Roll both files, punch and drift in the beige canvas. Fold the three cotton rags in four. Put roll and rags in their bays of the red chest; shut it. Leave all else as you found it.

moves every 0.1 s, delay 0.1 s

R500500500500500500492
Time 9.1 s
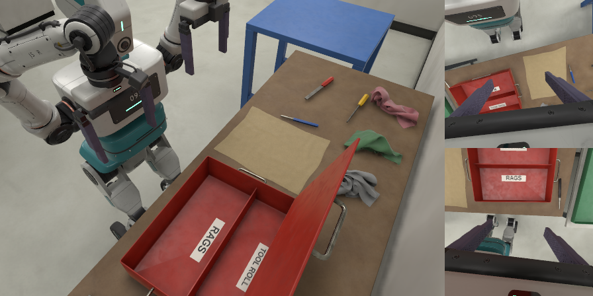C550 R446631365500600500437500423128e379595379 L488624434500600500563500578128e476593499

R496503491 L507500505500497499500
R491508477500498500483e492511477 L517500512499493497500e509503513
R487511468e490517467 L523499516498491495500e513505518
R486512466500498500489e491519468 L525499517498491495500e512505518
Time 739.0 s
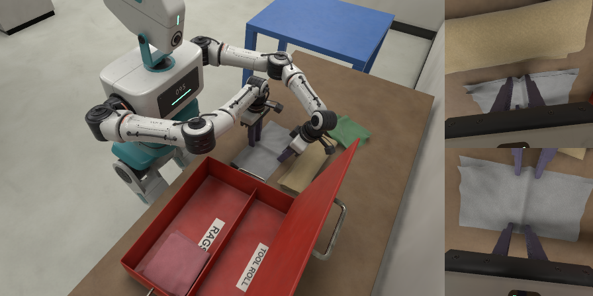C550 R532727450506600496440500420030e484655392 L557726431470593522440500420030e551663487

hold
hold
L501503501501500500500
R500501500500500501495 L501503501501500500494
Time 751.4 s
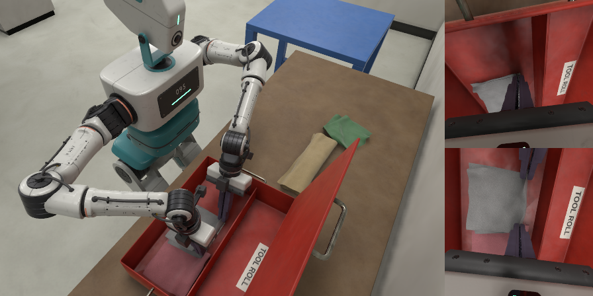C550 R485722337513599500585489448002e401647340 L501721363489592463585489448004e525637458

L502502499500500500500
hold
R500500500
R500500500500500500510 L500500500500500500510
R501500500500500500506 L500500500500500500504
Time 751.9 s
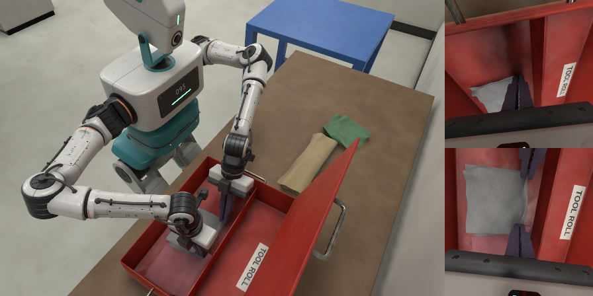C550 R486723336513599500585489448002e402647339 L502723363489592463584489448004e526639458

L501500499
hold
hold
hold
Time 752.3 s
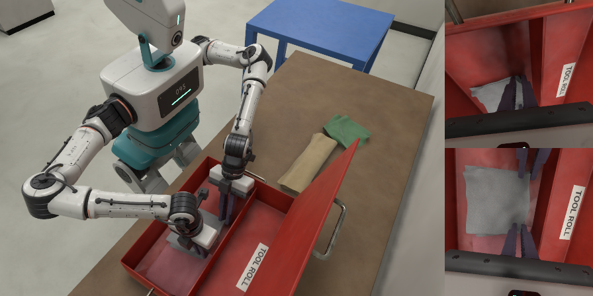C550 R486723336513599500585489448006e403647339 L502723362489592463584489448014e526639458

hold
hold
R500500499500500501507 L500500500500500500507
hold
R501501500500500500513 L501501500500500500513
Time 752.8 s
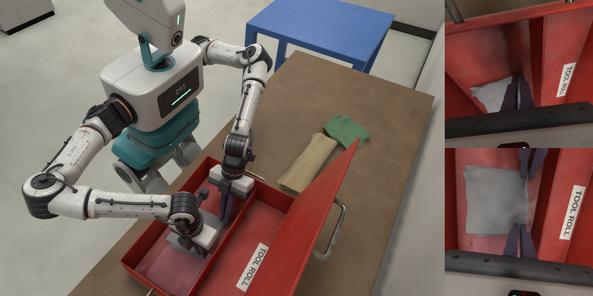C550 R486723336513599500585489448006e403647339 L502723362489592463584489448006e526639458

R501501499 L501501499
R501500499 L501500499
R502498499 L501497499501500501500
R502494499 L502494499
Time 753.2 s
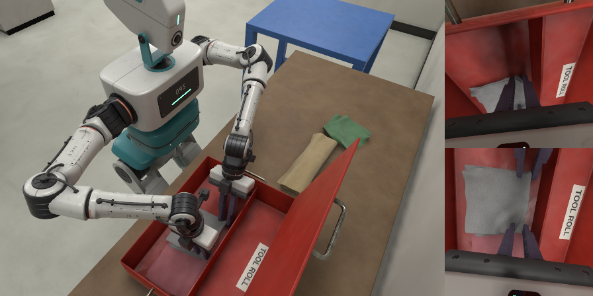C550 R486723336513599500585489448019e403647339 L502723362489592463584489448019e526639458

R502489499501500501500 L502489499
R502485499501500501503 L501484499500500501503
R501482499 L501482500e497491501
R500479500500500500505 L501480500500500500505
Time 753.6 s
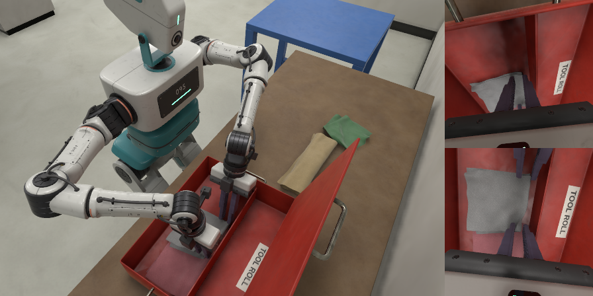C550 R487719336512599501585491448019e405646340 L503719362488592463585490448019e526639458

R499475500e498490503 L499475500
R499471501499500499508e496488504 L497470502500500499503
R497467502499500498500 L495465503499500498500
R495464503499500498503 L494463503499500498503
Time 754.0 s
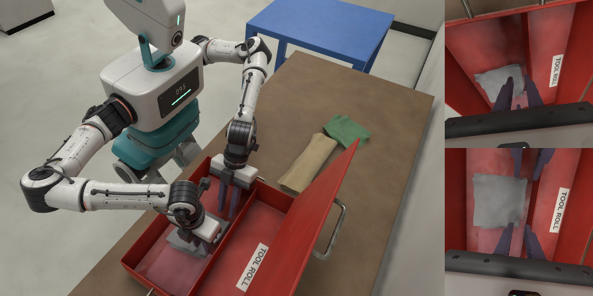C550 R487707336513599500585490448027e404642341 L503707362488592463585490448027e524633460

R494466503 L496467503499500498500
R495472504499501499500 L498473503499500498500e493484505
R496479505500501498500 L501481504502501498500
R495483506501500497500 L504487507505503498503
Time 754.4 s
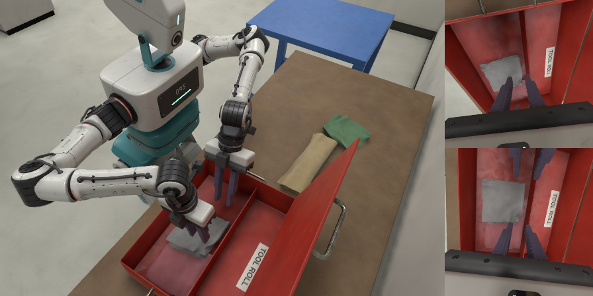C550 R485693337515599499584486447030e400639342 L501693363491592462584486448030e521625463

R496486508501500498500 L509491512506503498500
R497487511501501498500 L515492517507503498500
R498488513501501498500 L520491521507503498500
R498488513502500498503e494495503 L522492525506503498504e508495512
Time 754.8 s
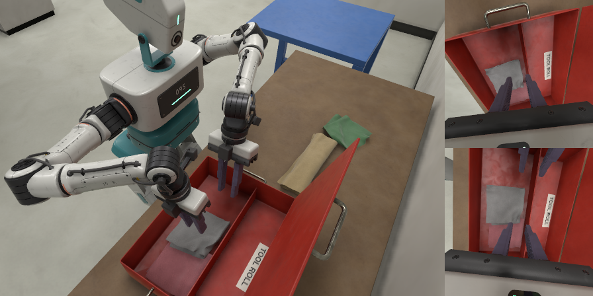C550 R483686341519598500583484447030e397638343 L505688369493595470581488443033e521624463

R499489515502500498500 L525493528506503498500e510493516
R499490517502501497500 L529493531507503498500e511494518
R499491518 L531494533507503498500e512495518
R499492517501500498500 L532495534507502498503e513497520
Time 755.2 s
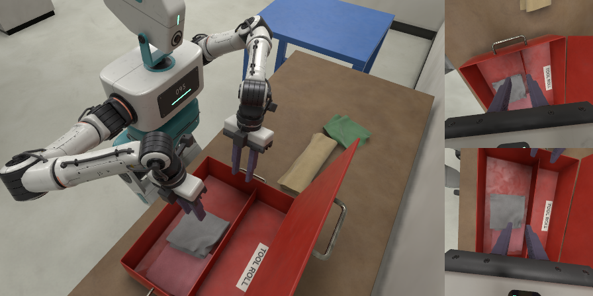C550 R482681348523597502582482445033e395637344 L516684381495598479578491438037e525622470

R501492518501500498500 L533495536507502498500e513497520
R501493519502501498500 L534496536507503498500e513498520
R500494519502500498500 L534497535507503498500e511499519
R501495518502500497500 L533498534507503498504e510500518
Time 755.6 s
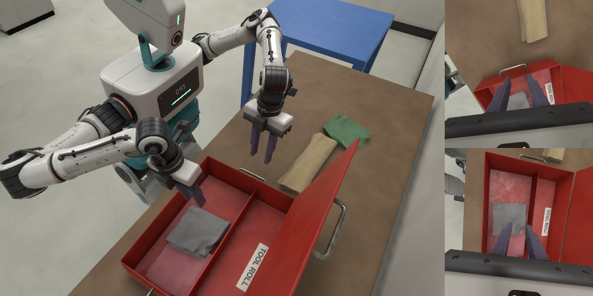C550 R482678356526596503581480444033e394635345 L531682397497599489576495435040e532620479

R501496517502501497500 L532498533507503497500e508500516
R501497517502501498500 L531500531506503497500e507500515
R502498518503500498500 L532501530505503497500e508501516
R503498519504499498500 L533501529503503496500e509501519
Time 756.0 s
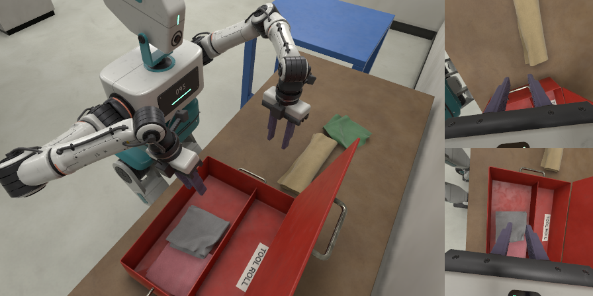C550 R483676363530595505579478443033e393635345 L545681411500600498572499431044e536620487

R503498520504499497500 L535503529503502496500e509502520
R504498521504499497500 L537505530503502496500e509503520
R505498522505499498500 L540507530502503496500e509504521
R506499523505499498500 L542508530502503495503e509506520
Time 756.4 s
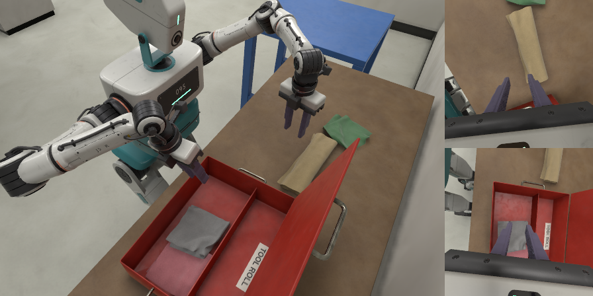C550 R484675372534593511579478443033e393635345 L561683424505600503569498428044e540621495

R506499523505499498500 L542509530503503495500e508507518
R506499523505500498500 L541509530503503496500e507507517
R506498522504500497500 L542510529502502496500e507508516
R506498522504499497500 L541510528502502496500e507509514
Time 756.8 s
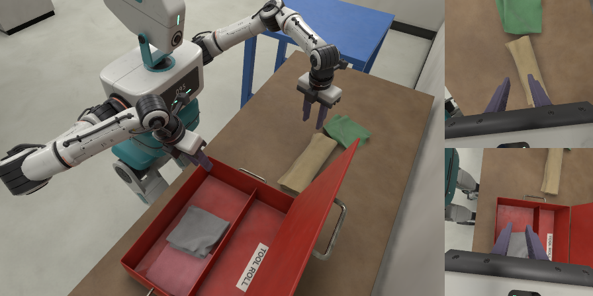C550 R487674383536591518579480442033e395633346 L579686438512599506566496425047e544624504

R506499521505499498500 L539509526502503495500e506508512
R506499520505499498500 L536508524502503495500e505507510
R505499518505499497500 L533508523503503496500e504507508
R505499516504499497500 L530508520502503496500e504506506
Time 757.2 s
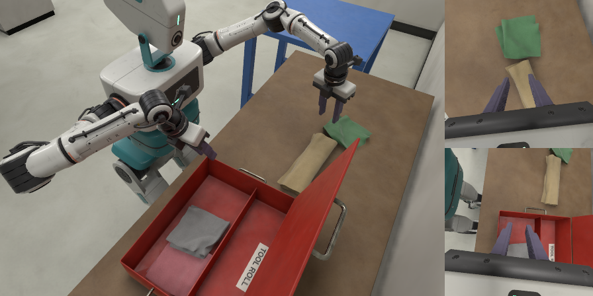C550 R490674392539589524579481441033e396632346 L597691450518598508562495422047e547628509

R504499514504500498500 L526506517502502495500
R503499512504500498500 L520504514502502495500
R502499506503499498500 L511502508
hold
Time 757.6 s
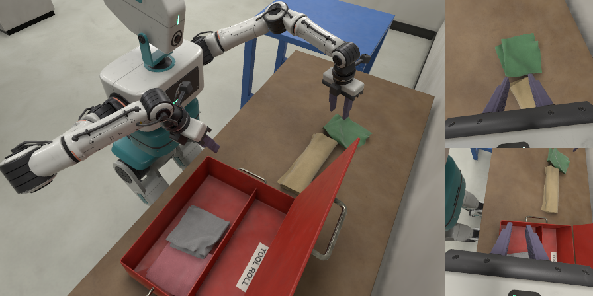C550 R491673398543585530578482441033e397632346 L608693458525596510559494419047e548631512

hold
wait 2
R500500500
hold
L500500499
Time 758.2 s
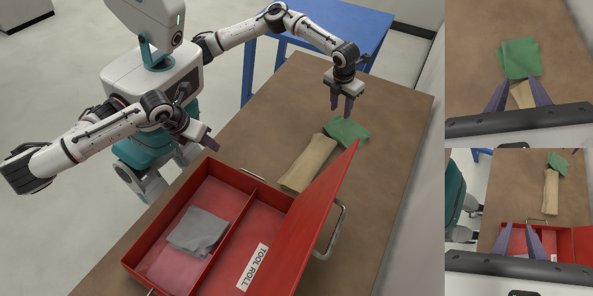C550 R492673399543585531579482441033e397633345 L609694458525596510558493419047e548631512

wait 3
L500500501 B500500499
R499500500 L500500502 B500500498
R499500499500501500500 L500500503 B500500496
R498500498 L500500504 B500500493
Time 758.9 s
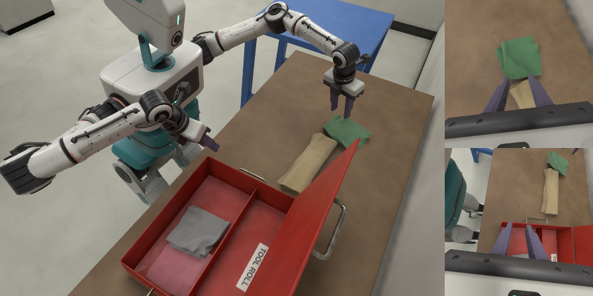C550 R491673398543585531578482441033e396633345 L609694458525596510558493419047e548631512

R497500498500501500500 L500500506500499500500 B500500490
R497500498 L501500508 B500500489
R498500498500501500500 L501499511500498500500 B500500487
R498500498 L501499513500497500500 B500500485
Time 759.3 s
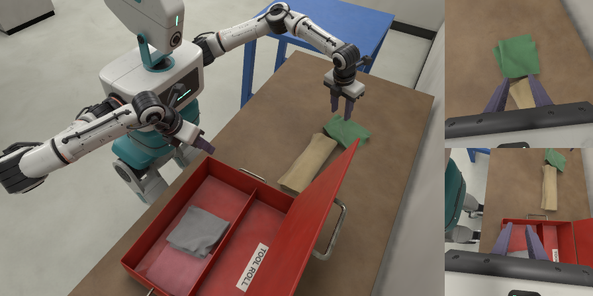C550 R488673396545585529575482437033e392633346 L609694455526596510557493418047e549631511

R497500498500501501500 L501500515501497500500 B500500483
R497500499 L501500518501497500500 B500500482
R498500499500501500500 L502500520500497500500 B500500480
L502500522500497500500 B500500479
